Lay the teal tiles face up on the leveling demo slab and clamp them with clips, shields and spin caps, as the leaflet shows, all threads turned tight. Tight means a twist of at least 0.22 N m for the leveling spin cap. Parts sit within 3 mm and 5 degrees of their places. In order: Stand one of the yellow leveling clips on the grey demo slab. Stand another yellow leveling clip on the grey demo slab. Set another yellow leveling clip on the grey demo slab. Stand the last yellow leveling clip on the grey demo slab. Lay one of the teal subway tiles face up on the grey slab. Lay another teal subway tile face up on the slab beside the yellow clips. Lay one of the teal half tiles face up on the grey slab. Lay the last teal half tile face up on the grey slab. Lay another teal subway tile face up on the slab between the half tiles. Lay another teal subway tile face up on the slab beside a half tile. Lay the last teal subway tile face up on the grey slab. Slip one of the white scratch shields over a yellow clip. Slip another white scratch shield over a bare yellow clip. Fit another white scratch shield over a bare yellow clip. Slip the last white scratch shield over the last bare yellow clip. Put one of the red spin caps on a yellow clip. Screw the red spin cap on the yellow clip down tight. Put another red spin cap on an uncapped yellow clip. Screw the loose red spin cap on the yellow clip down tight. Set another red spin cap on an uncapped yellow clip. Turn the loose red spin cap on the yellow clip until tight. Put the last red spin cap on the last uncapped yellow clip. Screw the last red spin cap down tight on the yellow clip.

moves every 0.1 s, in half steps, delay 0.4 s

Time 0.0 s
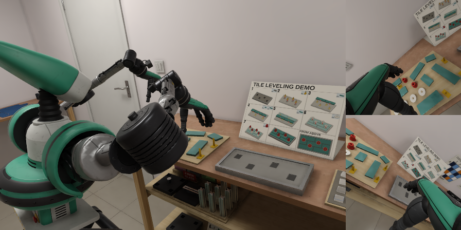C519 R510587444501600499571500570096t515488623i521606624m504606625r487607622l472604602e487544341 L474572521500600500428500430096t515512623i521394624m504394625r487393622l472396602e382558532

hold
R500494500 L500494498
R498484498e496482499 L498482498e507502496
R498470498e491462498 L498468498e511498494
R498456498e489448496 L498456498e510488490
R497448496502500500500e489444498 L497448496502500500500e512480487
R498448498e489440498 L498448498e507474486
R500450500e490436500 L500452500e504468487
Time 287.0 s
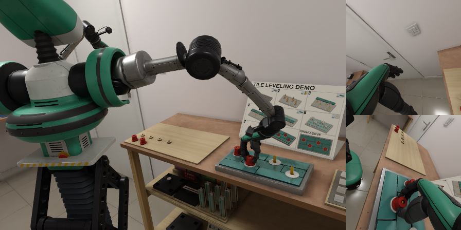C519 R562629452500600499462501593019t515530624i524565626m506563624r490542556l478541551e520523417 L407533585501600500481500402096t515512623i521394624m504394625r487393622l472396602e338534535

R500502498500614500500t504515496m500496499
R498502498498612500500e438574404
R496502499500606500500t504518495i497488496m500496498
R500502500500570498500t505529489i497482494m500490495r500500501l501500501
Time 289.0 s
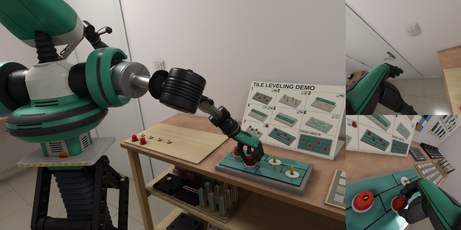C519 R560630451500600500598500481017t511531623i526563625m505563624r490543556l478542551e502538389 L407533585500600500481500402096t515512623i521394624m504394625r487393622l472396602e338534535

hold
Rt518536483
R501502496498498498500
R502502498498480498500
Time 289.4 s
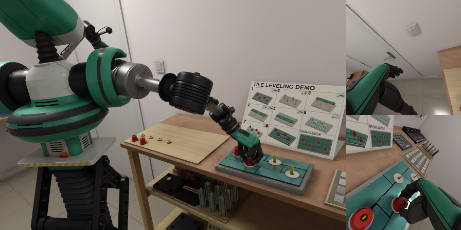C519 R560630452499600500587500451017t508531623i523563625m505563625r490543556l478542551e507541395 L408533585500600500481500402096t515512623i521394624m504394625r487393622l472396602e338534535

R502500498500464500500t515528489i498483494m500487495e484488479
R501500496500470500500t505510498i500494499m500496499
Rt498500500i500499500m500501500
R504500499t496499500i499500500m500502500
Rt497498499i499501499m500502500
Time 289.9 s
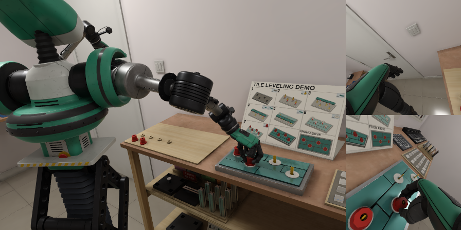C519 R560630452500600499590500456017t509531623i522564625m506563625r490543556l478542551e507541395 L408533585500600500481500402096t515512623i521394624m504394625r487393622l472396602e338534535

Rt498498499i499501499m500502500
Rt500493499i500505499m500506500r500499501l500499501
Rt503491500i500509499m500508500r500499502
Rt505493501i501506500m500506500r500498506l500499504
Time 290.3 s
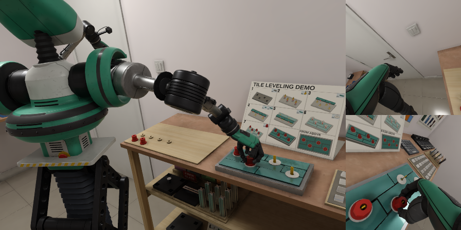C519 R560630451500600499595500468021t510530624i523566626m506564625r490543556l478542551e505540392 L408533585500600500481500402096t515512623i521394624m504394625r487393622l472396602e338534535

Rt505497501i501502500r500499504l501499503
Rl501499506
Rr500499505
Rt501500500l500499504
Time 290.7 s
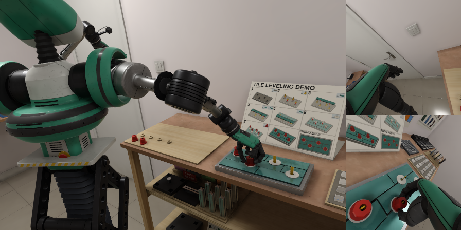C519 R560630451500600499595500468032t509524623i523571625m506570625r490542557l478541551e505540392 L407533585500600500481500402096t515512623i521394624m504394625r487393622l472396602e338534535

Rr500500504l500500502
hold
R500496500l501500501
R498472500r500500501
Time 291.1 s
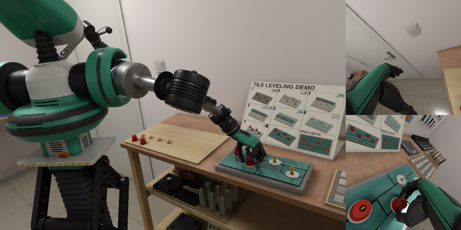C519 R561630451500600499595500468037t514521624i524573625m506573625r490541562l479540557e505540392 L408533585500600500481500402096t515512623i521394624m504394625r487393622l472396602e338534535

R493448505
R474442522500496500500
R451452542500494500500e497498496
R431472561500492500500e511506512
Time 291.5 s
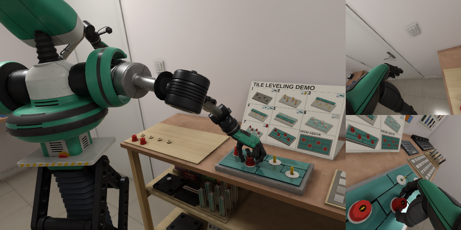C519 R561630451500600499595500468037t514521624i524573625m506573625r490540566l479539559e505540392 L408533585500600500481500402096t515512623i521394624m504394625r487393622l472396602e338534535

R421488573500492500500e526506527
R415496576500492500500e535508540
R413498575500492502500
R413498575500490502500
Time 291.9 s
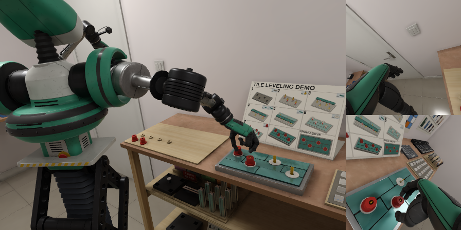C519 R554619457500600499596499470037t514521624i524573625m506573625r490540566l479539560e503538390 L407533585500600500481500402096t515512623i521394624m504394625r487393622l472396602e338534535

R413498573500490502500e553486581
R411498573500492500500e557478601
R408500571498492502500e551484612
R408500571498492502500
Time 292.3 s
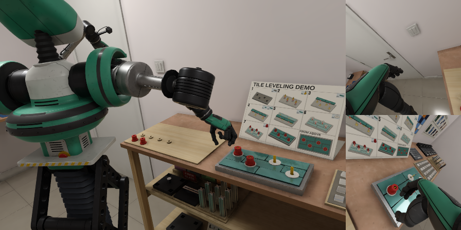C519 R537618473501600500597499476037t514521624i524573625m506573625r490540566l479539560e510539397 L408533585500600500481500402096t515512623i521394624m504394625r487393622l472396602e338534535

R408500569500494502500
R407500567500494502500
R407500567500492502500
R407500567500492500500
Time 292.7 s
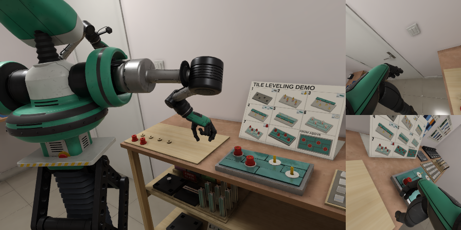C519 R519618487500600499598499482037t514521624i524573625m506573625r490540566l479539560e520536417 L408533585500600500481500402096t515512623i521394624m504394625r487393622l472396602e338534535

R407500567500494500500e481496638
R407500567498494502500e467496633
R407500567498494502500e457500623
R407502566500492502500e445504615
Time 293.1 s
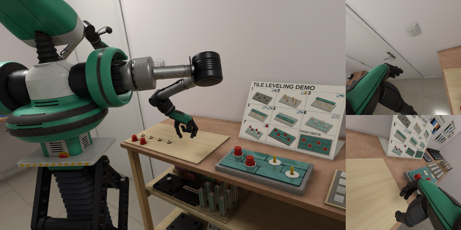C519 R500618502500600500599500487037t514521624i524573625m506573625r490540566l479539560e525536443 L408533585500600500481500402096t515512623i521394624m504394625r487393622l472396602e338534535

R407502566e438500608
R407500567500494502500e434502597
R407500567500494502500e426508588
R407502567500492500500
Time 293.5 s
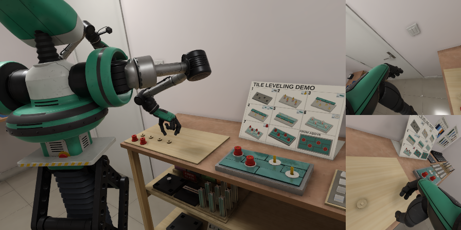C519 R482618516501600499600499491037t514521624i524573625m506573625r490540566l479539560e519536471 L408533585500600500481500402096t515512623i521394624m504394625r487393622l472396602e338534535

R409504567500492500500
R413506564500494502500
R422512556502496502500
R448526537502496502500
